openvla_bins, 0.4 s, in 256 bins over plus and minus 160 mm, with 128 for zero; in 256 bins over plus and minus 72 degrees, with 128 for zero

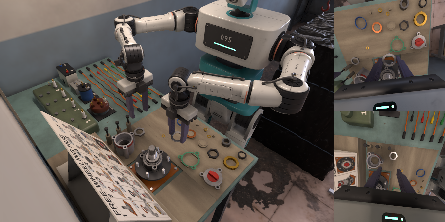R -117 1 902, -1 74 67, 75 -44 50, 56. L 41 93 849, 0 73 69, 69 50 -53, 51. Base. Camera 1602, 1 -73 -68

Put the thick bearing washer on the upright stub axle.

116 157 192 129 87 90 111 72 135 87 128 128 128 81 128 128 128
